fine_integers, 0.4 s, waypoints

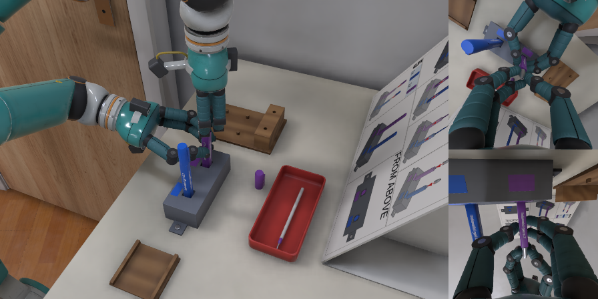R 496 313 81, 96 12 -25, -12 99 0, 8, tips 0 -13 145, 12 12 146, -12 11 146. L 507 320 132, -2 -3 -100, -51 86 -2, 0, tips 0 8 145, 12 -11 147, -12 -2 144. Camera 756 -166 638, -29 63 -72, 92 39 -3
49600,31327,8117,-1112,18162,866,753,0,-1318,14475,1151,1152,14609,-1152,1139,14592,50720,31970,13174,8283,-30024,440,0,0,834,14480,1151,-1140,14696,-1151,-167,14374

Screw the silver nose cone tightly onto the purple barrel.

49968,31485,8120,-1123,18148,904,0,0,217,13784,1152,188,14236,-1152,-143,14026,50875,31798,13089,3010,-31059,595,48,0,-116,13964,1152,53,14209,-1152,-9,14267
